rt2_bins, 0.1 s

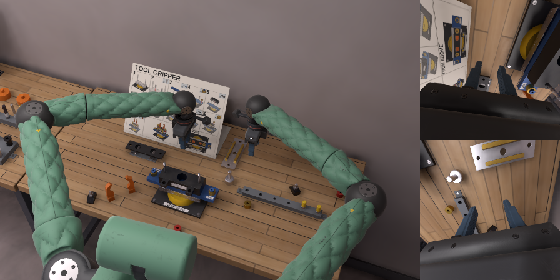R 866 -24 143, 0 0 -100, 100 0 0, 53. L 799 230 136, 0 0 -100, -100 1 0, 33. Base. Camera -379 -325 1566, 63 24 -74, 36 -93 0

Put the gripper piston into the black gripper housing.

0 139 113 125 128 128 128 132 126 110 128 128 128 140 179 128 128 128
